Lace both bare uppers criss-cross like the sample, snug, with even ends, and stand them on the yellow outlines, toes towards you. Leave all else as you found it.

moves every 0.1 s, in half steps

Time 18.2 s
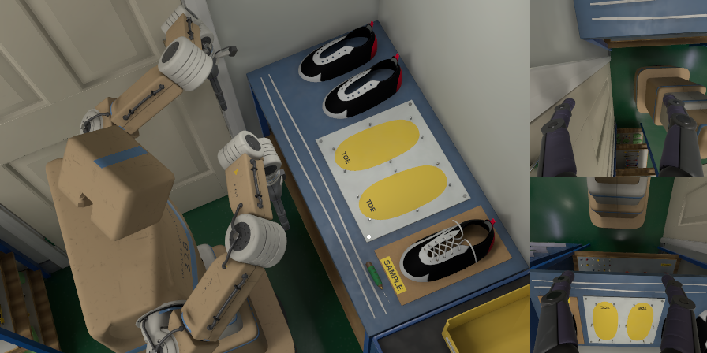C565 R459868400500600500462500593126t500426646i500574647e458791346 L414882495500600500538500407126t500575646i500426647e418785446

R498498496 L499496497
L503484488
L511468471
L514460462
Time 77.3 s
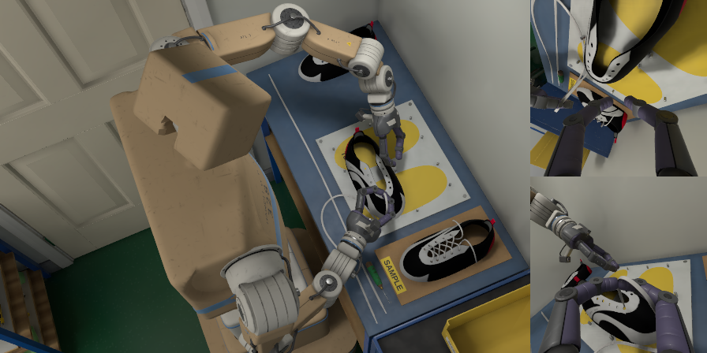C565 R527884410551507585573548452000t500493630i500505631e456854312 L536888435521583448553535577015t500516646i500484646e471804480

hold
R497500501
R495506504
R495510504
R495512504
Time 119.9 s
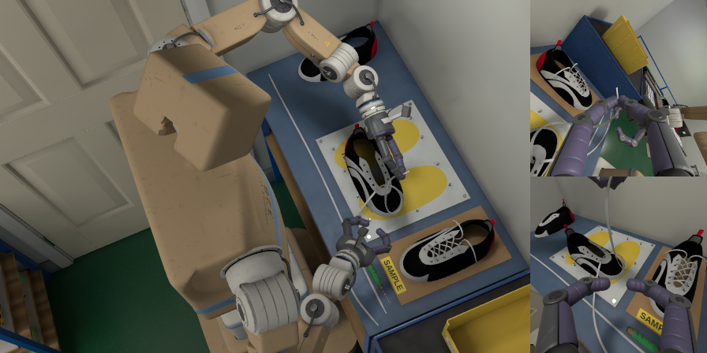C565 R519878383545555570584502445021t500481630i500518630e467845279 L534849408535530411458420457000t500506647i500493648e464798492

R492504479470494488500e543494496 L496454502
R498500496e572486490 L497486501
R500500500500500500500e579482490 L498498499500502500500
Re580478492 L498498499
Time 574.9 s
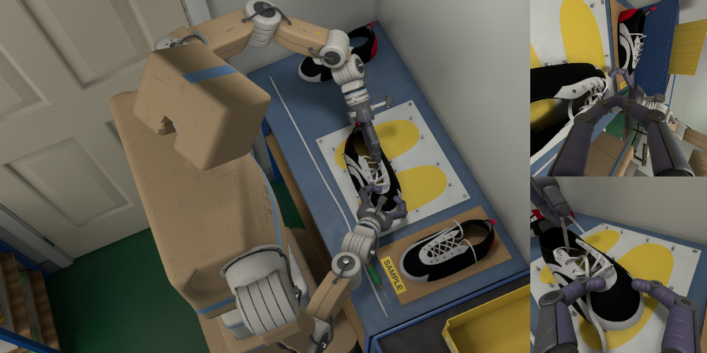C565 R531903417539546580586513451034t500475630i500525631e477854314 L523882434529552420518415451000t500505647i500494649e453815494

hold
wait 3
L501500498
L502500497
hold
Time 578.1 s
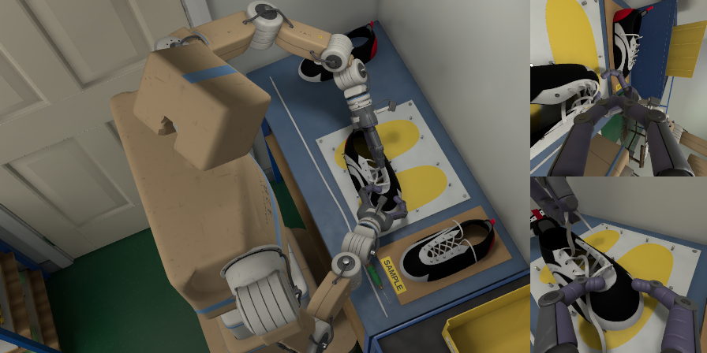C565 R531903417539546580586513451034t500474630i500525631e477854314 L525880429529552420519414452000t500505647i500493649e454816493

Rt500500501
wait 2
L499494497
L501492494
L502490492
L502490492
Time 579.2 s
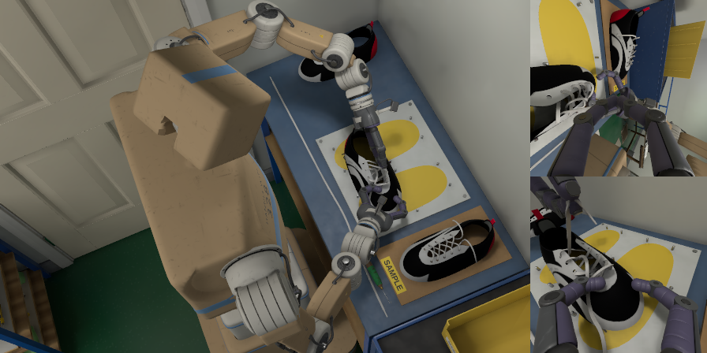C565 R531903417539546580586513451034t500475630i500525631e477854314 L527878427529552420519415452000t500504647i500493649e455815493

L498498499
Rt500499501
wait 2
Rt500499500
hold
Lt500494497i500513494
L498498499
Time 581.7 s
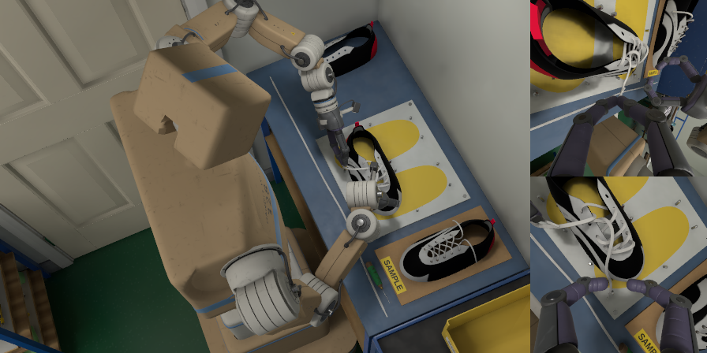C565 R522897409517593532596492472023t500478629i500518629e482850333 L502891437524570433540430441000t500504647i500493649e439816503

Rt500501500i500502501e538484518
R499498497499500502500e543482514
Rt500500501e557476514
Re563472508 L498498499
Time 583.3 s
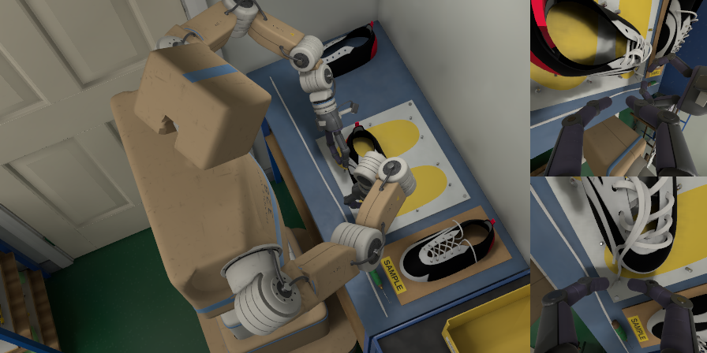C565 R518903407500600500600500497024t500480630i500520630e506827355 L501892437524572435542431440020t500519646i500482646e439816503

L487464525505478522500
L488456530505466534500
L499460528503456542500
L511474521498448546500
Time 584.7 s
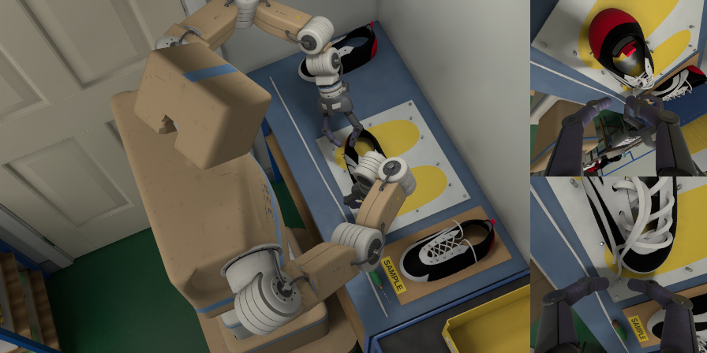C565 R518903407500600500600500497024t500480630i500520630e506827354 L504883446520582446591465480020t500519646i500482646e442810504

R507508507526498495500t500506500i500495500
R516518517553496490500
R514520511570494489500i500495500
R509514505576492490500t500499499i500499499
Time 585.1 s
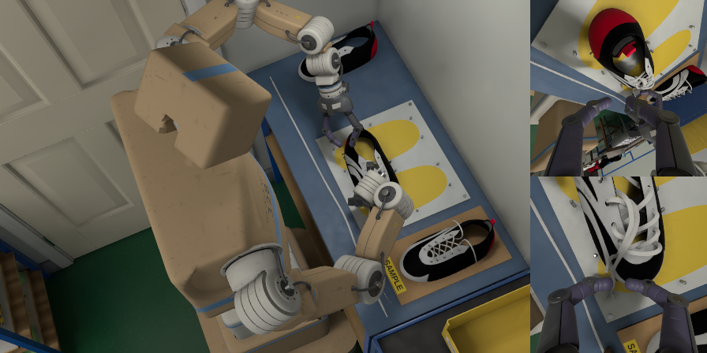C565 R521906410505596528600495498014t500485630i500515630e506839335 L504883446520582446591465480020t500519646i500482646e442810504

R497506493580498488500t500498500i500499500
R489498479578506484500t500499500i500498500
R483492471567516475500t500502499i500495498
R480490471553524467500t500501500i500499500
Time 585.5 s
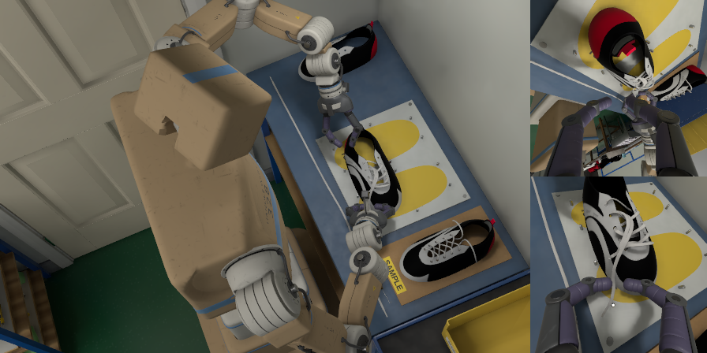C565 R519906409516569570599486490013t500484630i500513630e496847304 L504883446520582446591465480020t500519646i500482646e442810504

R475498480539532451500t500502500i500499500
R475506487526538438500t500500501i500502501
R482506491513530447500t500501501i500501501
R487502494505518468500
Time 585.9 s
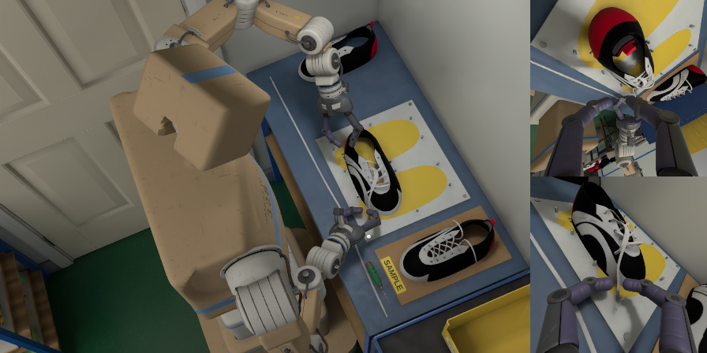C565 R516906406551543574584458466011t500485630i500513630e474853303 L503883446520582446591464480020t500519646i500482646e442810504

R498498496501508487500
hold
R499498497
hold
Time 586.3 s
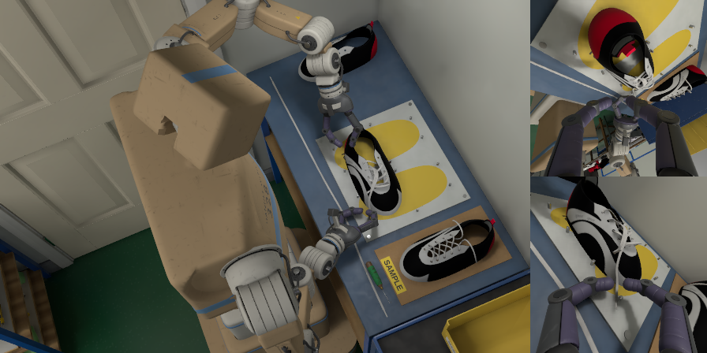C565 R516906406556540573581454463011t500486630i500513631e471854305 L504883446520582446591465480020t500519646i500482646e442810504

hold
hold
R505502508
R511506516
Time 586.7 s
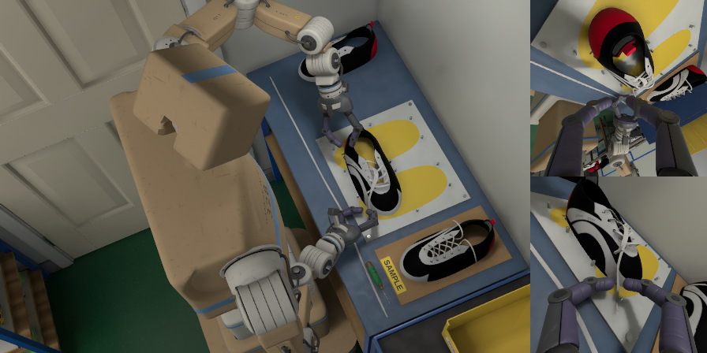C565 R516907407556540572581454463011t500486630i500513631e471854306 L504883446520582446591465480020t500519646i500482646e442810504

R514506520
R510506518
R507504511
R504502505
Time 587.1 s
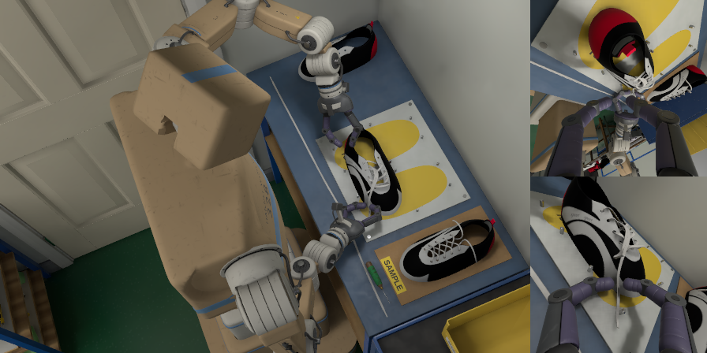C565 R518909411556540572581454463011t500486630i500513631e472854311 L504883446520582446591465480020t500519646i500482646e442810504

hold
hold
Rt500505500i500495500
hold
Rt500505500i500495500
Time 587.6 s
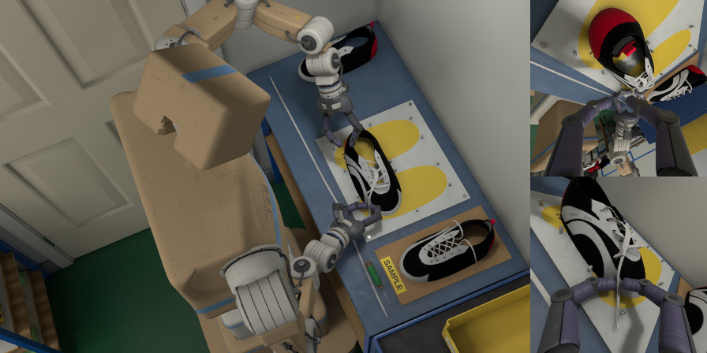C565 R519909411556540572581454463004t500489630i500510631e472854311 L504883446520582446591465480020t500519646i500482646e442810504

Rt500504500i500495500
Rt500504500i500495500
Rt500502500i500498500
Rt500502498i500496498
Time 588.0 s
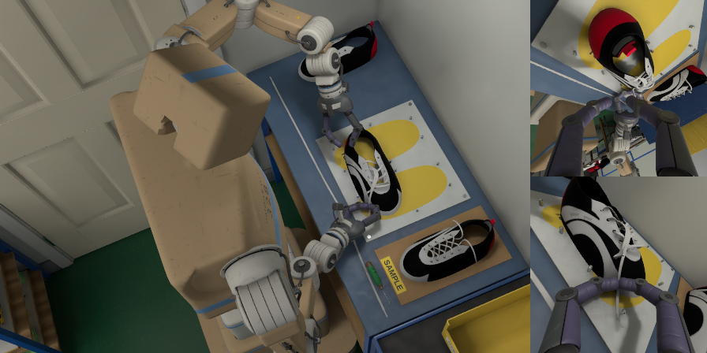C565 R519909411556540572581454463000t500493631i500507631e472854311 L504883446520582446591465480020t500519646i500482646e442810504

Rt500504497i500493496
Rt500505496i500491494
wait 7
R491488495503498499500
R484478492
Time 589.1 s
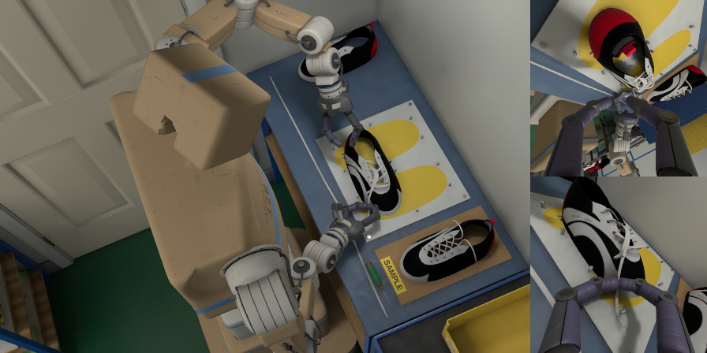C565 R518908411556539573581454463000t500493630i500506631e472854311 L504883446520582446591465480020t500519646i500482646e442810504

R484478492501500498500
R490484496
hold
hold
hold
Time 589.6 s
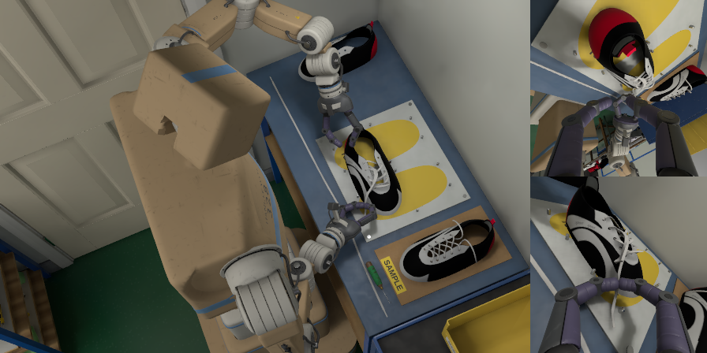C565 R516905410556539573580453463000t500493630i500506631e471854309 L504883446520582446591465480020t500519646i500482646e442810504

hold
R504478493513502510500
R513460489524504522500
R520448494534504533500
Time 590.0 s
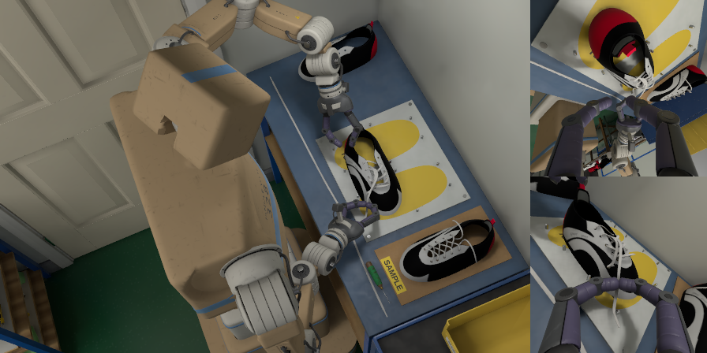C565 R518900409554536576584466457000t500493630i500506631e471854306 L504883446520582446591464480020t500519646i500482646e442810504

R522444506540506541500e528492477
R525444520544506548500e529494492
R526448530544506550500e523498505
R524450538544506550500
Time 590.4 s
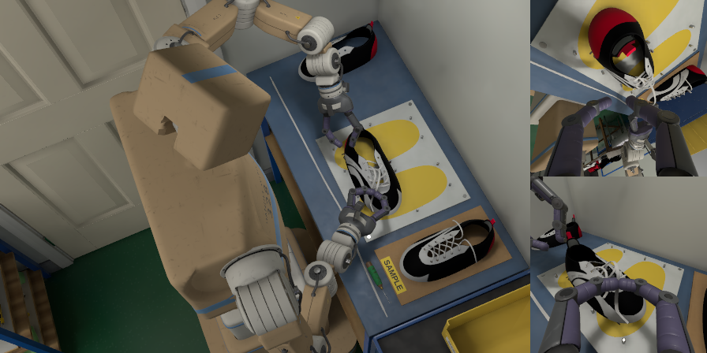C565 R523890414547528584585509449000t500493630i500506631e476853303 L504883446520582446591465480020t500519646i500482646e442810504

R521454543541506548500
R515460549536506545500
R513466552532504540500
R509472547526504535500
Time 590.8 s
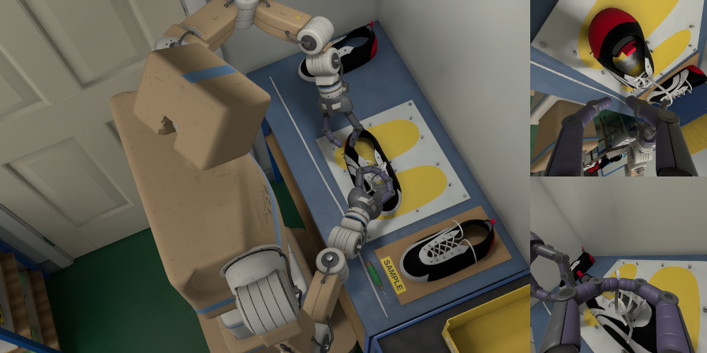C565 R526883424543521588576543452000t500493630i500506631e477854310 L504883446520582446591465480020t500519646i500482646e442810504

R505482534518502525500
R503488518511502513500
hold
hold
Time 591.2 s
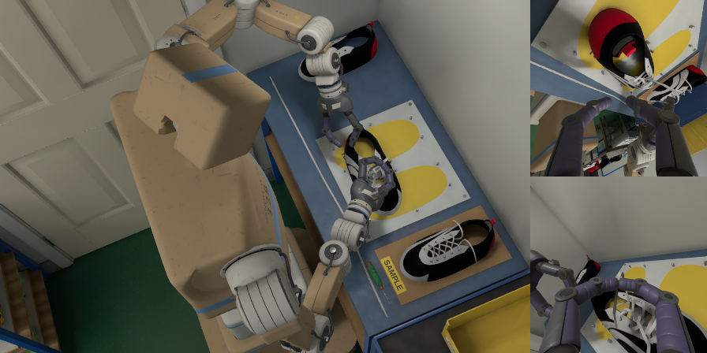C565 R527880429542518589570556456000t500493630i500506631e477854315 L504883446520582446591465480020t500519646i500482646e442810504

R498498496
hold
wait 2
R504500512500498500500
R510502530
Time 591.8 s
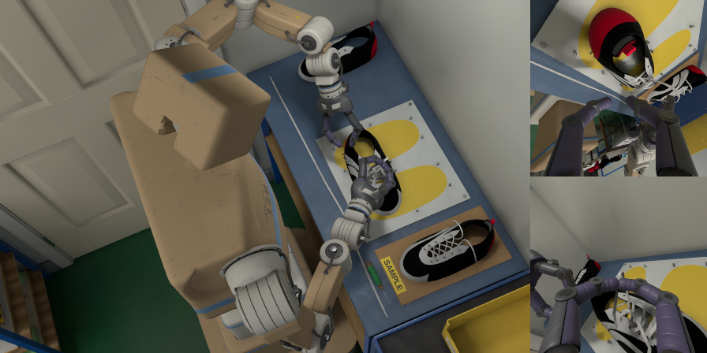C565 R528881431542518589570556456000t500493630i500506631e478854316 L504883446520582446591465480020t500519646i500482646e442810504

R517504545499496502500
R518506551499494502500
R520508555500494500500
R519512549498494499500
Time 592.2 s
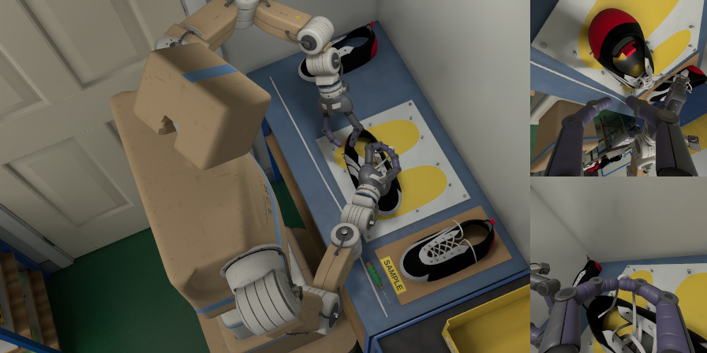C565 R531883440539518590571556458000t500493630i500506631e483851327 L504883446520582446591465480020t500519646i500482646e442810504

R518516539498496499500
R517520529498496499500
R515520521499496497500
R513518513
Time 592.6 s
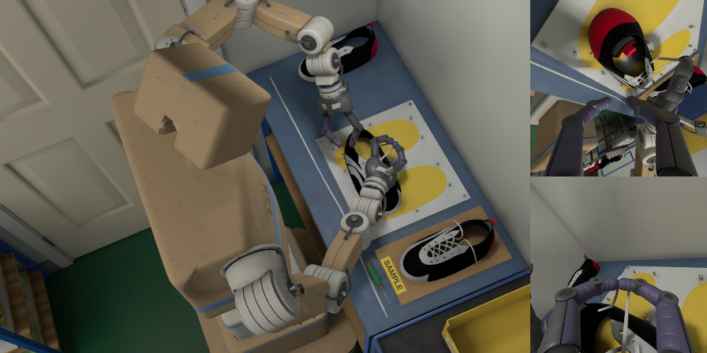C565 R536888448536518592573555460000t500493630i500506631e488847338 L504883446520582446591465480020t500519646i500482646e442810504

R499496497500500500500
hold
hold
hold
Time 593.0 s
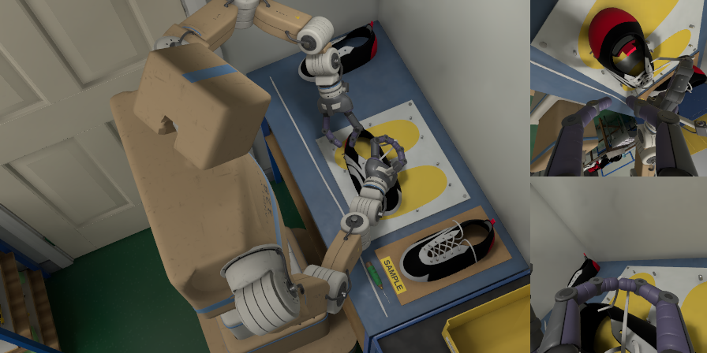C565 R535887447536519591573555460000t500493630i500506631e488847338 L504883446520582446591464480020t500519646i500482646e442810504

hold
hold
hold
Re509496501
Re520494498
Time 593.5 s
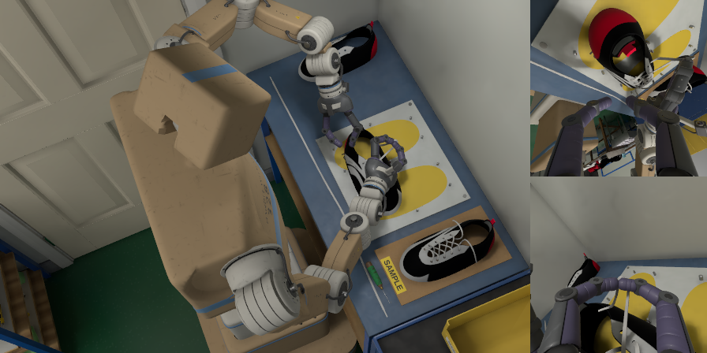C565 R535887447536519591573555460000t500493630i500506631e488847337 L504883446520582446591465480020t500519646i500482646e442810504

Re529490499
R498498496e529488502
Re528486503
Re527486505
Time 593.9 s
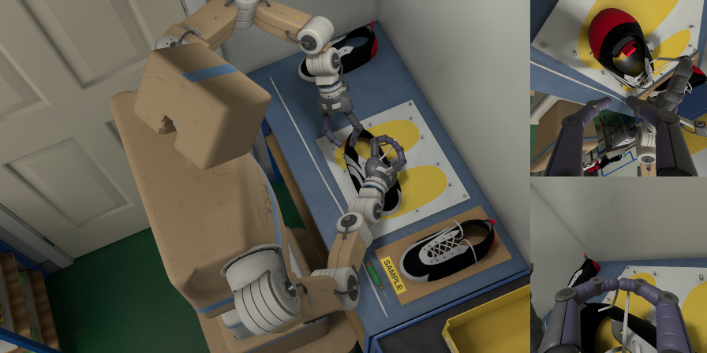C565 R535887447536519591573555460000t500493630i500506631e494845337 L504883446520582446591465480020t500519646i500482646e442810504

Re528486508
hold
Re512492507
hold
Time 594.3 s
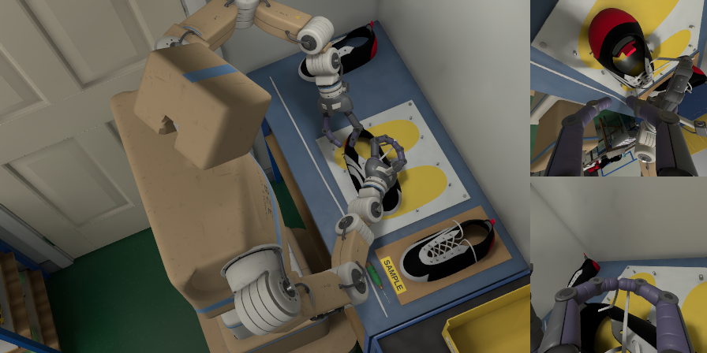C565 R535887447536518591573555460000t500493630i500506631e498843337 L504883446520582446591465480020t500519646i500482646e442810504

hold
hold
R497492498496496491500
R495488497492494479500e503500495
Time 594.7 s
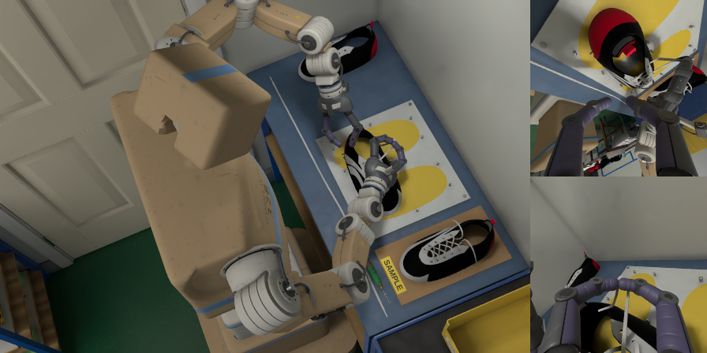C565 R535886447535519592576551460000t500493630i500506631e498843337 L504883446520582446591465480020t500519646i500482646e442810504

R495486497489490468500e502500492
R495482497486488461500e508498491
R495480497484486457500e520492491
R492480498483486455500e526488492
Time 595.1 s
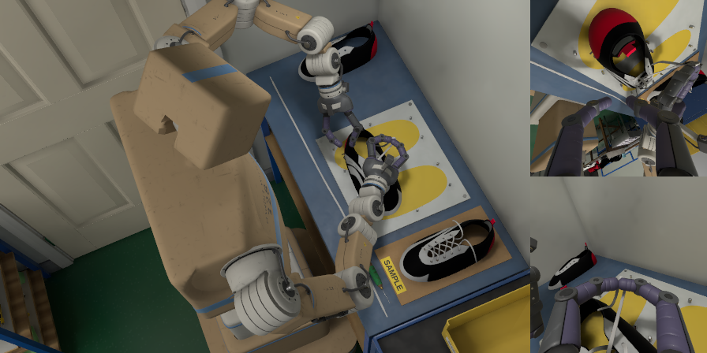C565 R534884447533519592590524463000t500493630i500506631e500843334 L504883446520582446591465480020t500519646i500482646e442810504

R492482498483486455500
R490486496483486455500
R488490497485486456500
R488492497486486454500
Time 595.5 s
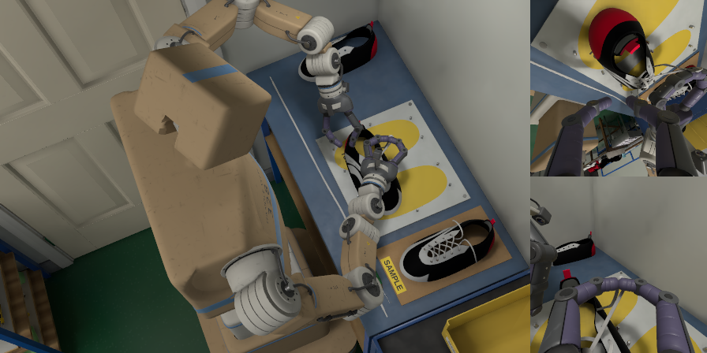C565 R532882447530521593595490471000t500493630i500506631e505840333 L504883446520582446591465480020t500519646i500482646e442810504

R484496495485484451500
R483500494485484448500
R483502494485484451500
R483502494486486454500e515486509
